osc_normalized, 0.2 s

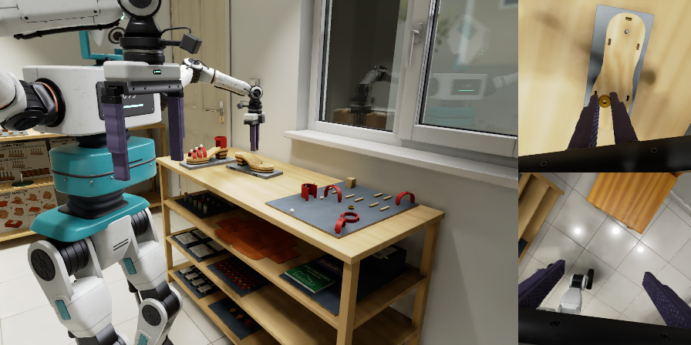R 458 -276 319, 0 0 -100, 0 -100 0, 128. L 184 735 125, 1 0 -100, 3 100 0, 18. Base. Camera 867 -733 472, -39 88 -28, 91 41 1

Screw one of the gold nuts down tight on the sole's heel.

[0.000, 0.000, 0.000, 0.000, 0.000, 0.000, -1.00, -0.286, 0.153, -0.002, 0.001, 0.002, 0.158, 1.00, 0.000, 0.000, 0.000]
